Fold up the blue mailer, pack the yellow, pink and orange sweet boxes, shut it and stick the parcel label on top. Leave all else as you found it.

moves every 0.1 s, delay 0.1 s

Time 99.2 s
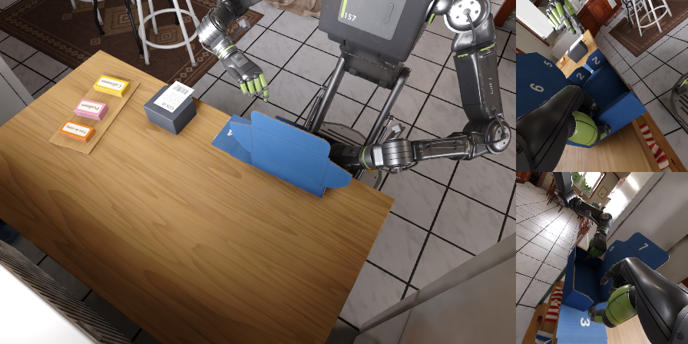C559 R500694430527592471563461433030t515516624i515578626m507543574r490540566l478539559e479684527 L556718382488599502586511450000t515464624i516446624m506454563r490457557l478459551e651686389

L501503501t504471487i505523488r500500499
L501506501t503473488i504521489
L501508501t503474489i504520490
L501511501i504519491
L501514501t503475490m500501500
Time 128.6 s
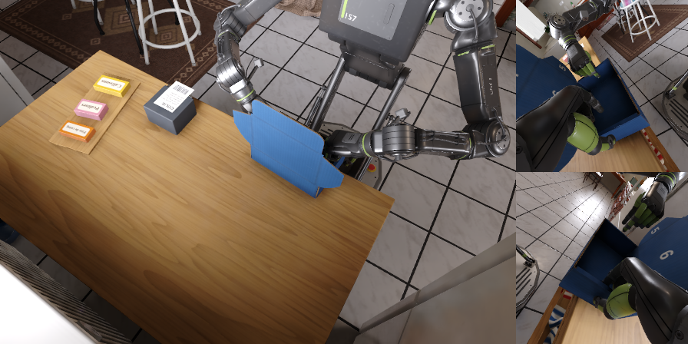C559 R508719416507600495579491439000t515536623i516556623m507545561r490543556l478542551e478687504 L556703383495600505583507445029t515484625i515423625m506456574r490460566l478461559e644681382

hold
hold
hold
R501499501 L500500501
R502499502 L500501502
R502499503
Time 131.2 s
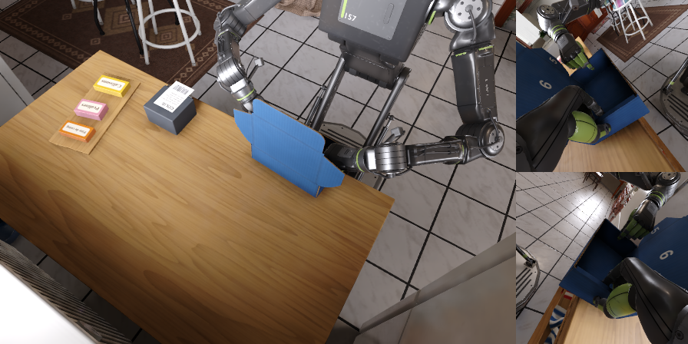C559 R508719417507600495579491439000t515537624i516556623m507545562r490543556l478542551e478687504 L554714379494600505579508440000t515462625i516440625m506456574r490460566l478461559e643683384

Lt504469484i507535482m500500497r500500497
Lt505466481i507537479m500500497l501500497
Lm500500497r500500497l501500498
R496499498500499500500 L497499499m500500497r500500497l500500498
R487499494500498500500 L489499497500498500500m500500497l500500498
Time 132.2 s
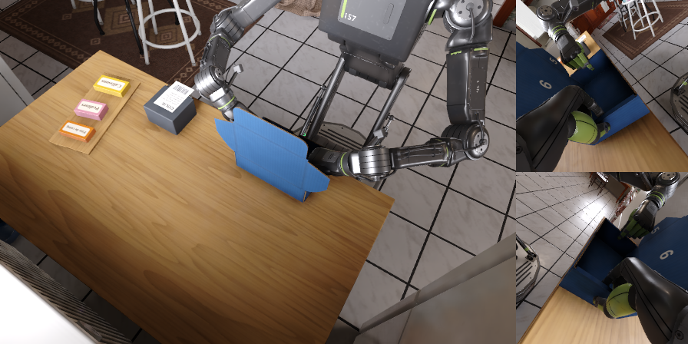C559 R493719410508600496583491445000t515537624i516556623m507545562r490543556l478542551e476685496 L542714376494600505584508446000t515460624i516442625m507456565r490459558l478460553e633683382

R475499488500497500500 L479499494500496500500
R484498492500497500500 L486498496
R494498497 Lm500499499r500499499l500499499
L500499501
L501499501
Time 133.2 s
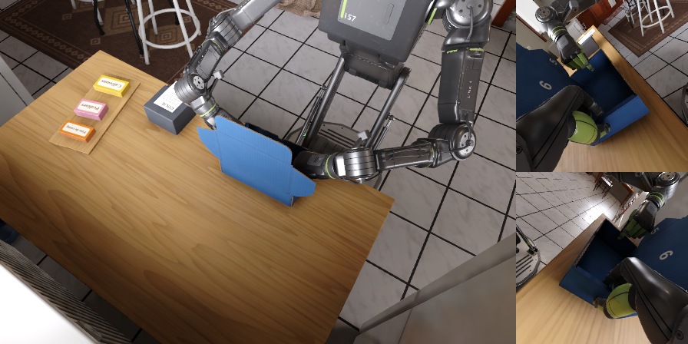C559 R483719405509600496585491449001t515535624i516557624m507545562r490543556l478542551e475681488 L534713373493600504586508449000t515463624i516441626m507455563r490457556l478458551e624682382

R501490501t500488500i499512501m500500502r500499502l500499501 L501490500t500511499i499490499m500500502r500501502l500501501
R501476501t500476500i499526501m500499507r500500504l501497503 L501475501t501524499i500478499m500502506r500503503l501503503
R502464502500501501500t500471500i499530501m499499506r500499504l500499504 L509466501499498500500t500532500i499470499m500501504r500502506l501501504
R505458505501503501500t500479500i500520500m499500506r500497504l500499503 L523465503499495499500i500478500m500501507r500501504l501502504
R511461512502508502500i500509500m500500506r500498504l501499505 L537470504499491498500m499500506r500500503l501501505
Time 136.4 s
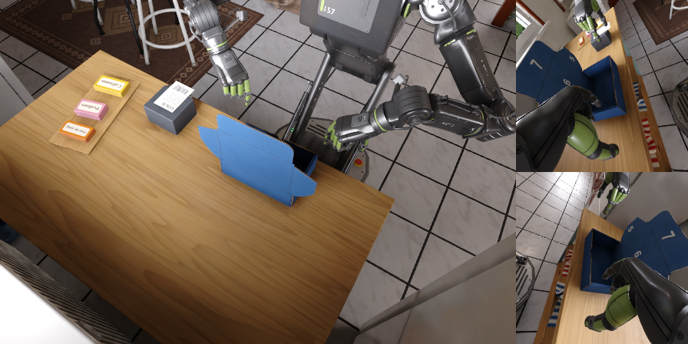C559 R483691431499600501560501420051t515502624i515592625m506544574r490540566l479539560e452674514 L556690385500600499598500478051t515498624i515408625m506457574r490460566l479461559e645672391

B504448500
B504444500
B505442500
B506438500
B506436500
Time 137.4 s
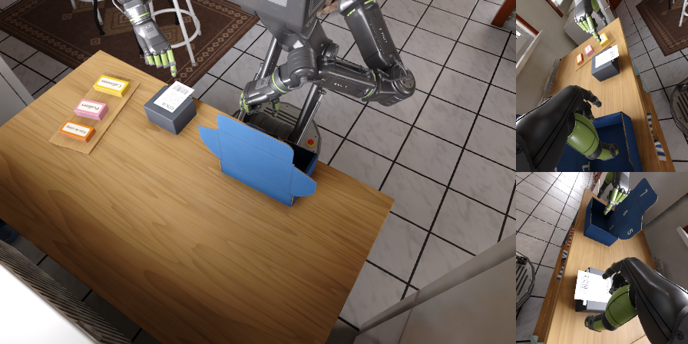C559 R425691462499600501560501420051t515502624i515592625m506544574r490540566l479539560e394674545 L498690415500600499598500479051t515498624i515408625m506457574r490460566l479461559e587672422

B506432500
B506433500
B505434500
B505436500
B505438500
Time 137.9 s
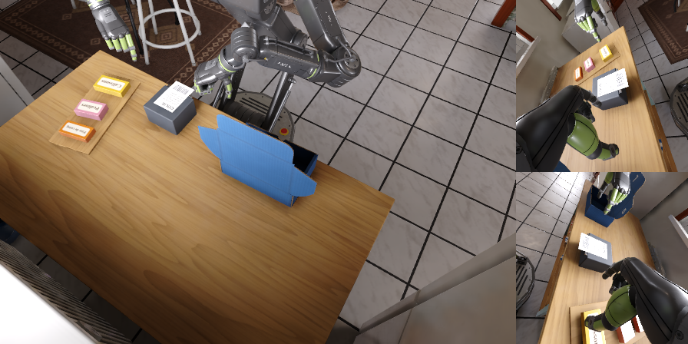C559 R392691479499600501560501420051t515502624i515592625m506544574r490540566l479539560e361674562 L465690432500600499598499479051t515498624i515408625m506457574r490460566l479461559e555672439

B505441500
B505445500
B504449500
B504453500
B503457500
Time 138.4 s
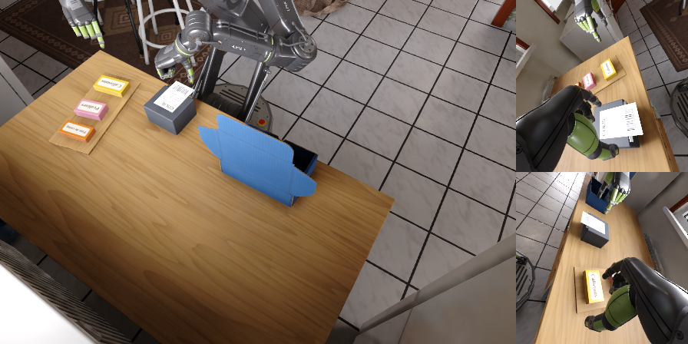C559 R364691494500600501560501420051t515502624i515592625m506544574r490540566l479539560e334674577 L437690447501600499598499479051t515498624i515408625m506457574r490460566l479461559e527672454

B503462500
B503467501
L502499500 B503473501
B502478500
B501484499
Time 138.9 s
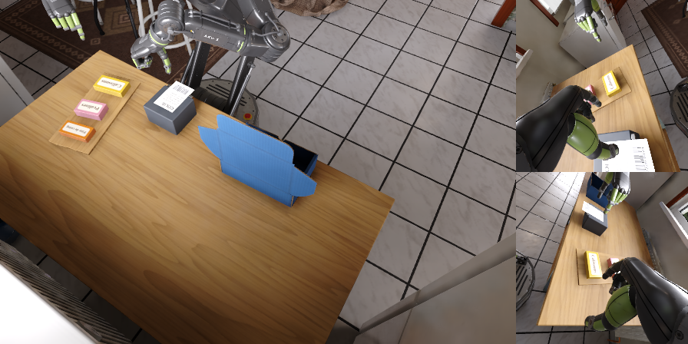C559 R347691503500600501560501420051t515502624i515592625m506544574r490540566l479539560e316674586 L420690457501600499598499479051t515498624i515408625m506457574r490460566l479461559e510672463

B501489500
hold
hold
hold
hold
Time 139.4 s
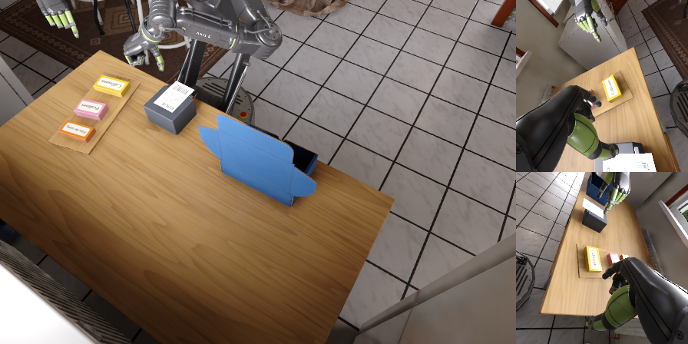C559 R342691505500600501560501420051t515502624i515592625m506544574r490540566l479539560e312674588 L415690459500600499598499479051t515498624i515408625m506457574r490460566l479461559e505672465

hold
hold
R505501495500505500500t500495500i500505500
R511503488500511500500
R516505483500515500500
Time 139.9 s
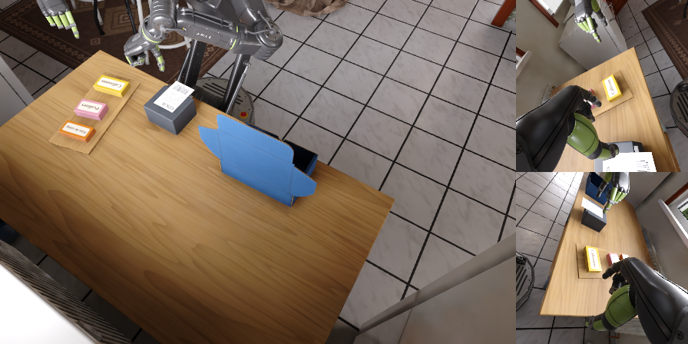C559 R343691504499600501558501418053t515500624i515593625m506544574r490540566l479539560e312675587 L415690459500600499598499479051t515498624i515408625m506457574r490460566l479461559e505672465

R518506481500517500500
R519506480500517500500
R518506480499517501500
R518506480499517501500
R518506481500518500500
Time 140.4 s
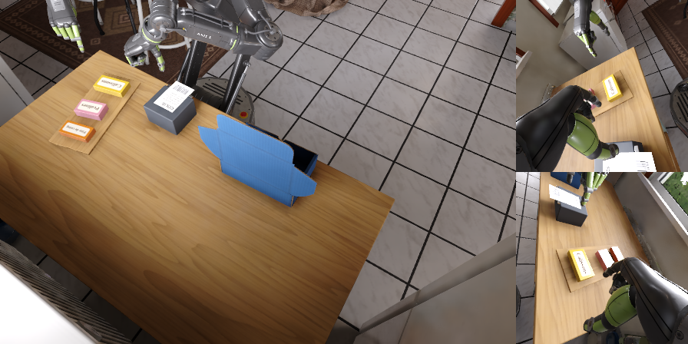C559 R352695494499600501530501405059t515497624i515597625m506544574r490540566l479539560e316680576 L416690459500600499598499479051t515498624i515408625m506457574r490460566l479461559e505672465

R518506481500518500500
R518506480499517500500
R517506480499517500500
R517506481500518500500
R517506481500518501500
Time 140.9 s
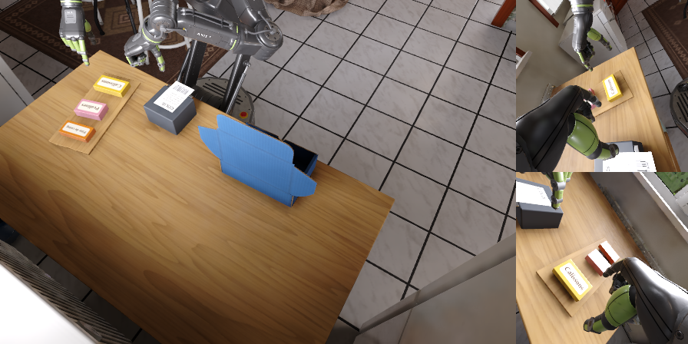C559 R362699482500600501498501400059t515497624i515597625m506544574r490540566l479539560e326687562 L416690459500600499598499479051t515498624i515408625m506457574r490460566l479461559e505672465

R517506481500517501500
R515505484499514500500
R512503488499511500500
R506501494500506500500
R501500499500502500500
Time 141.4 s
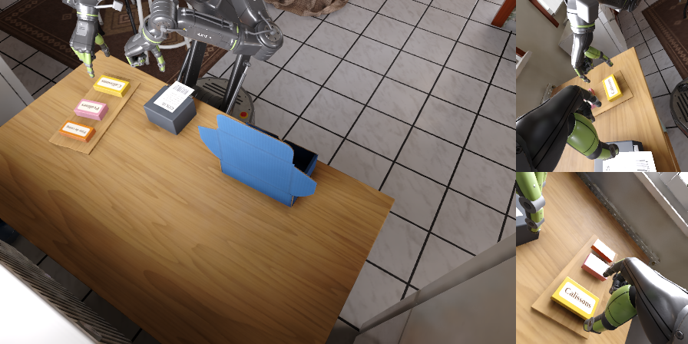C559 R370702473499600501470500405059t515497624i515597625m506544574r490540566l479539560e337690549 L416690458500600499598500479051t515498624i515408625m506457574r490460566l479461559e505672465

hold
hold
hold
hold
R502513501500501500500t500506500i500495500
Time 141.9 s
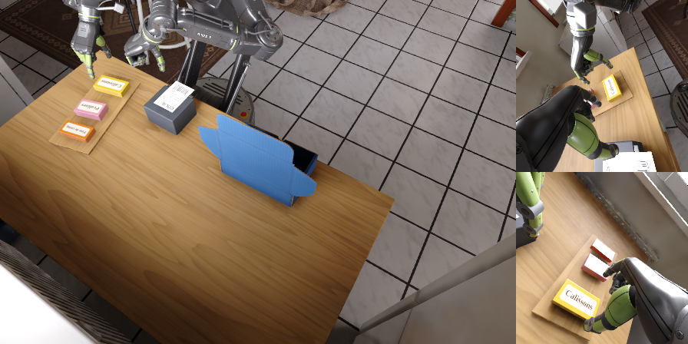C559 R371702472499600501468501405059t515497624i515597625m506544574r490540566l479539560e338690549 L416690459500600499598500479051t515498624i515408625m506457574r490460566l479461559e505672465

R503528500
R503536500500501500500t500505500i500495500
R502535500t500505500i500495500
R501532501t500505500i500495500
R501526501t500505500i500495500
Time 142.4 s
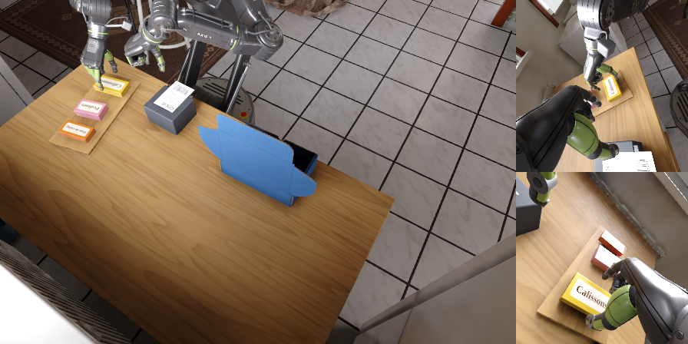C559 R372720472499600501467501406045t515505624i515588625m506544574r490540566l479539560e341696555 L416690459500600499598500479051t515498624i515408625m506457574r490460566l479461559e505672465

R500515501t500505500i500495500
Rt500505500i500495500
Rt500504500i500495500
Rt500504500i500495500
Rt500499500i500499500
Rt500504500i500495500r500501499l500500499
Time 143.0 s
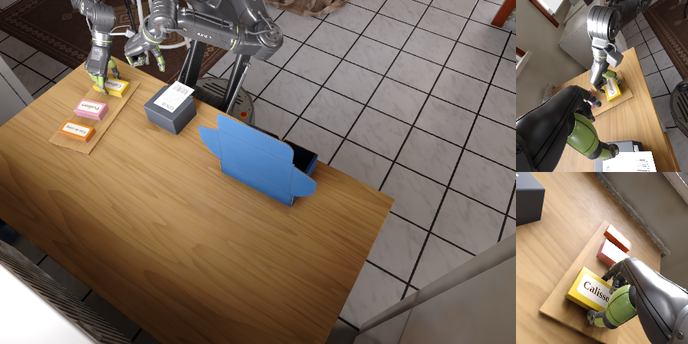C559 R372724472499600501467501406037t515510624i515581625m506544574r490540566l479539560e341697557 L416690459500600499598500479051t515498624i515408625m506457574r490460566l479461559e505672465

Rt501510499i501491499m500500497r500500497l501500498
Rt501514499i501488499l501500497
Rm500500497r500500497
Rt500514499i501486499m500500497r500500497l501500497
Ri501486498m500500497r500500497
Rm500500497r500500497l500501498
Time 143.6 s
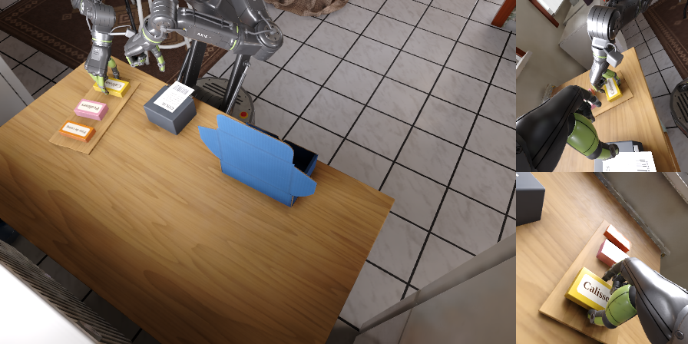C559 R372724472499600501467501406034t515512624i515580626m506544569r490540561l479539556e341697557 L416690459500600499598500479051t515498624i515408625m506457574r490460566l479461559e505672465

Rm500500497r500501497l500500498
hold
Rm500500497r500501498l500501498
hold
hold
R500486502t501514498m500501498r500501499l500501499 L492500496500494500500t500501500
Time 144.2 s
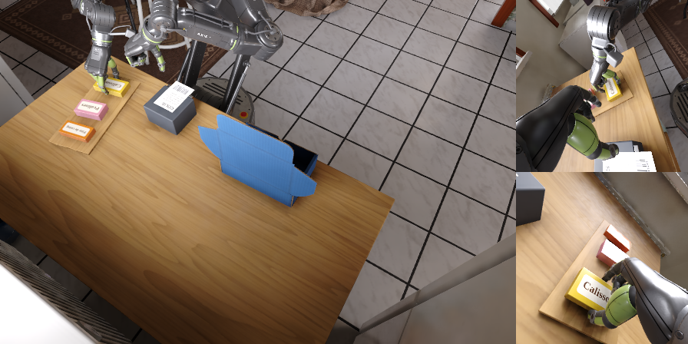C559 R372724472499600501467501406034t515512624i515579625m506544564r490541557l479540552e341697557 L416690459500600499598500479051t515498624i515408625m506457574r490460566l479461559e505672465

R500473502 L483502491500488500500
R499465501 L476503488500484500500
R498463502499499500500r499501499l500501499 L473504486500482500500
R494466508500495500500e487487494 L473504485500482500500
R489471513500490500500 L473503485499482500500
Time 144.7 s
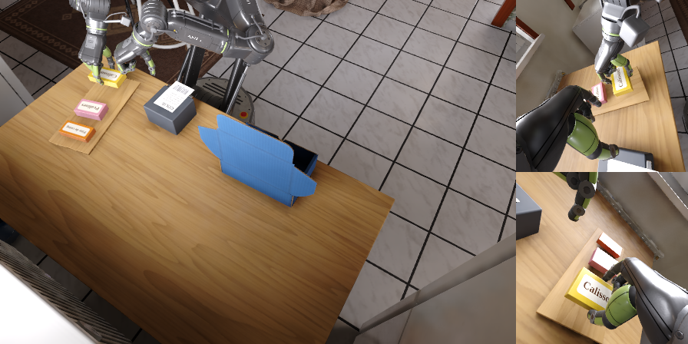C559 R372711472499600500467500406035t515512624i515579625m506545563r490542556l478542551e340694552 L407692453501600500600499501052t515499624i515408625m506457574r490460566l479461559e497674463

R484480517500487500500 L473503486499481500500
R483488519500485500500 L473504486499481500500
R483491520500484500500 L473504485499481500500
R483491520500484500500 L473504485499482501500
R483492519500484499500 L473504486500482501500
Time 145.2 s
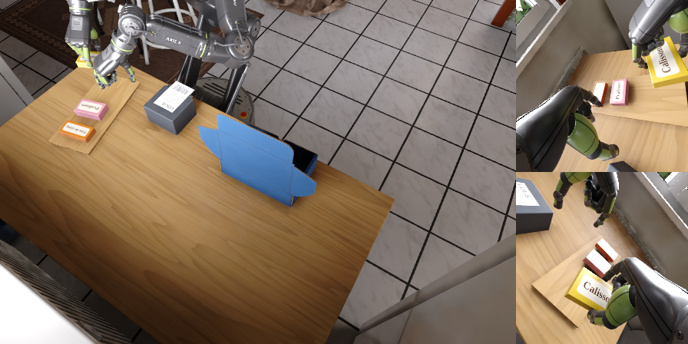C559 R364701480499600500491500400035t515512624i515579625m506545563r490542556l478542551e329688560 L392695444501600499594499535052t515499624i515408625m506457574r490460566l479461559e482677462

R483492519500485499500 L473503485500481500500
R483491520500485500500 L474504485499481500500
R484491520500484500500 L474504485499482500500
R484491519500484500500 L474504486499482500500
R484491518500485500500 L474503485499481500500
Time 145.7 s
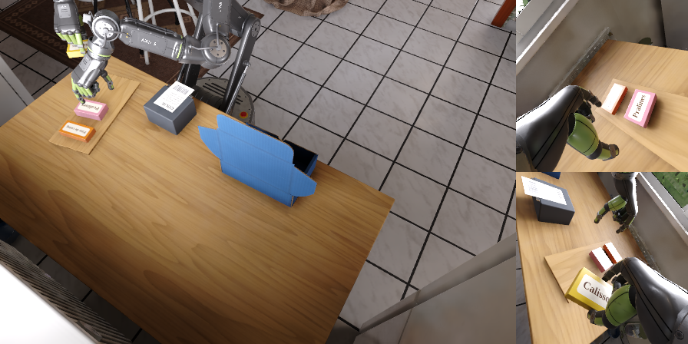C559 R355697490499600500520500402035t515512624i515579625m506545563r490542556l478542551e318682574 L377698435501600500576500565052t515499624i515408625m506457574r490460566l479461559e465679462

R484491519500485500500 L474504485500481500500
R484492519501484500500 L474504485500482501500
R484492519501484500500 L474504485499482501500
R485491518500485500500 L475504485499482500500
R487492515500488500500 L478502487499484500500
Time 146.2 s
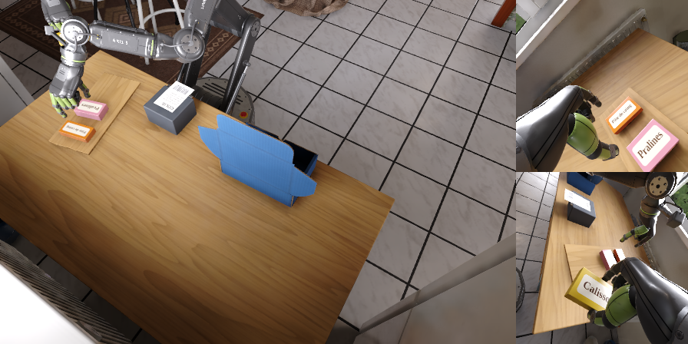C559 R345693500499600501548501412035t515512624i515579625m506545563r490542556l478542551e312675585 L363700427501600500549500587052t515499624i515408625m506457574r490460566l479461559e446675465

R491494512500491500500 L484502490499488500500
R496496507500494500500 L492501495500493501500
R500498502500498500500 L499499498500498501500
hold
L502499500
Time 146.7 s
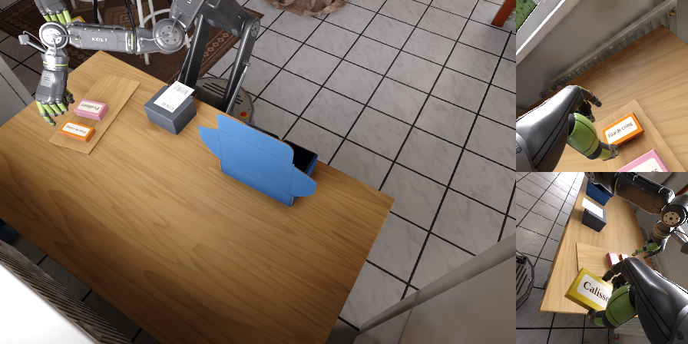C559 R341691505500600500560500420035t515512624i515579625m506545563r490542556l478542551e310672590 L355701422500600499532500595052t515499624i515408625m506457574r490460566l479461559e435671468

hold
hold
hold
R502499500
hold
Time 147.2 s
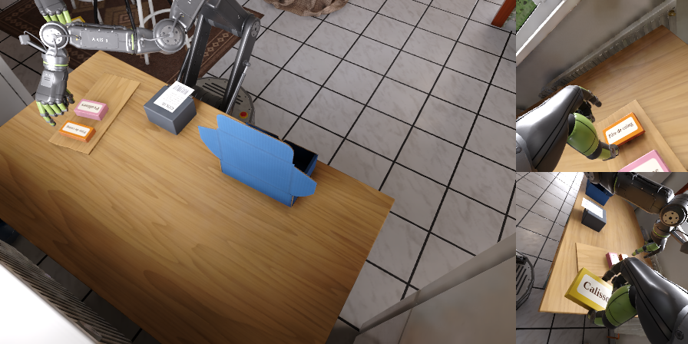C559 R341691505500600500560500420035t515512624i515579625m506545563r490542556l478542551e310672590 L355701422500600499533501595052t515499624i515408625m506457574r490460566l479461559e435671468

hold
hold
L503513500t500493500i500506500
L505527499500499500500
L505535499t500493500i500505500
L504534499t500494500i500505500
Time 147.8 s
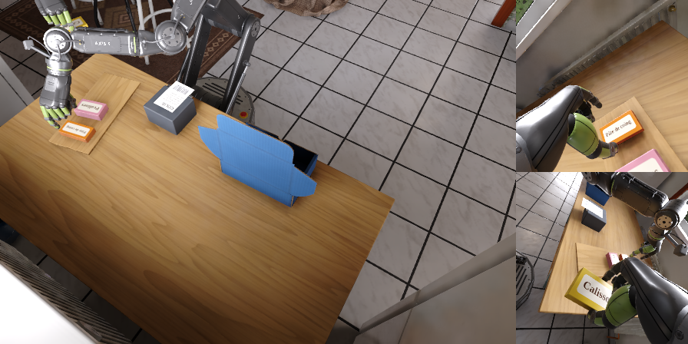C559 R341691505500600500560500420035t515512624i515579625m506545563r490542556l478542551e310672590 L356709421501600499532500595043t515493624i515413625m506457574r490460566l479461559e436675470

L503532500t500495500i500505500
L501526501t500495500i500505500
L501514501i500505500
Lt500496500i500505500
L501498500i500505500
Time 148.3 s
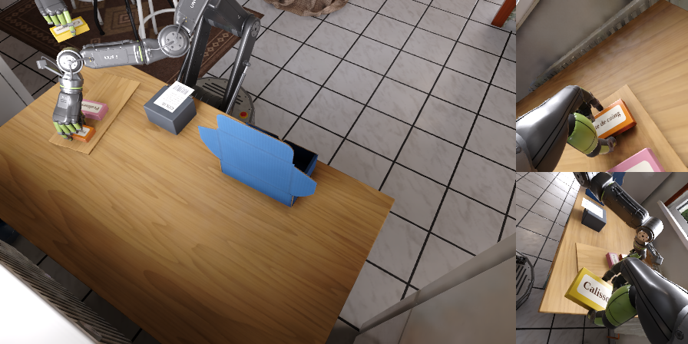C559 R341691505500600500560500420035t515512624i515579625m506545563r490542556l478542551e310672590 L356723421501600499532500595033t515486624i515421625m506457574r490460566l479461559e436679472

Lt500496500i500505500
Lt500498500i500503500
Lt501493499i501507499m500500498r500500498l500500499
Lt501488498i501511498m500500497r500500497l501500497
Lt501487498i501512498m500500497r500500497
Lt501486498i501513498m500500497r500500497l501499497
Lm500500497r500500497
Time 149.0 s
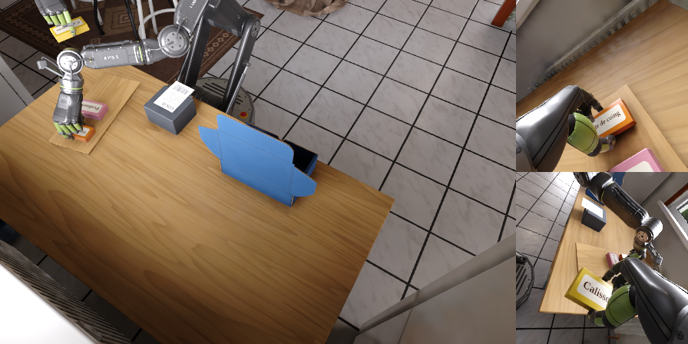C559 R341691505500600500560500420035t515512624i515579625m506545563r490542556l478542551e310672590 L356723421501600499532500595028t515483624i515424625m506456571r490460563l479461557e436678472

Li502513498m500500497r500500497l500500498
Lm500500497r500500497l500500498
hold
Lm500500497r500499498l500499498
hold
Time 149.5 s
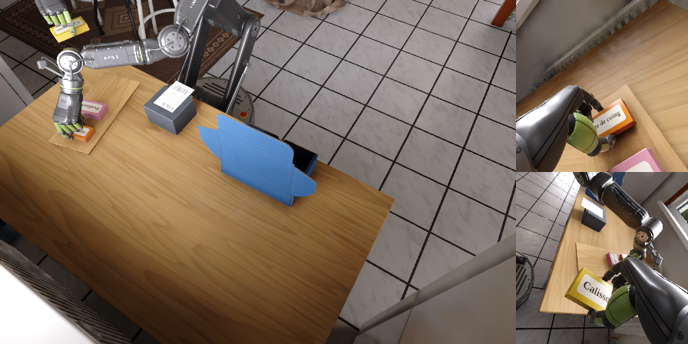C559 R341691505500600500560500420035t515512624i515579625m506545563r490542556l478542551e310672590 L356723421501600499532500595028t515483624i515424625m507456567r491460559l479460553e436678472

Lm500500497r499499498l500499498
hold
hold
Lm500499499r500498499l500499499
hold
L502497500
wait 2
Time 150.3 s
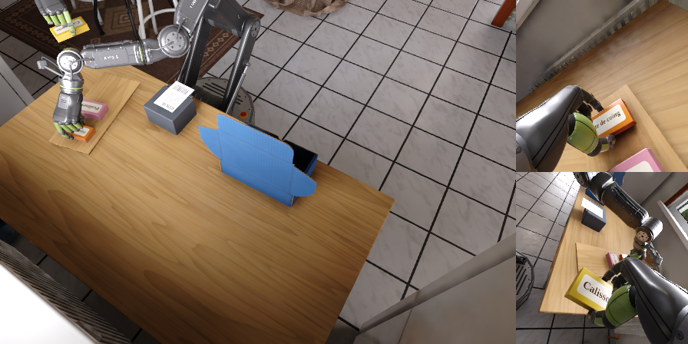C559 R341691505500600500560500420035t515512624i515579625m506545563r490542556l478542551e310672590 L356722421501600499532500595028t515483624i515424625m507455563r490457556l478458551e436678472

hold
L502484500
L502469501e502490491
L503459502500502501500
L506459504500504500500
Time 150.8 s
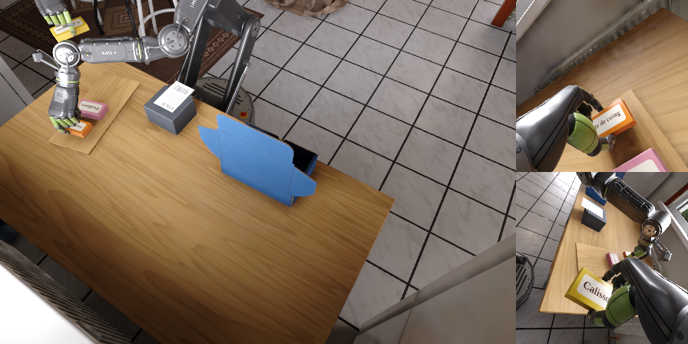C559 R341691505500600500560500420035t515512624i515579625m506545563r490542556l478542551e310672590 L357714421500600499532501595028t515483624i515424625m507455563r490457556l478458551e437677470

L514467508500509500500
L522479513500515500500
L526488515501518500500
L527491516501518500500
L526493516500518500500
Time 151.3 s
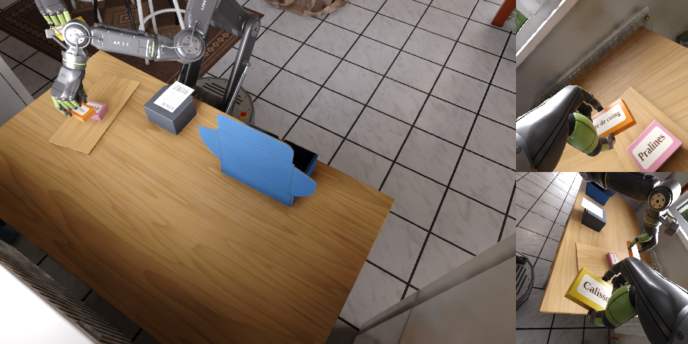C559 R341691505500600500560500420035t515512624i515579625m506545563r490542556l478542551e310672590 L367701428500600499556501583028t515483624i515424625m507455563r490457556l478458551e452678464

L526494516500518500500
L526493516501518500500
L526493516501518500500
L526493516500518500500e531497495
L526493516500518500500
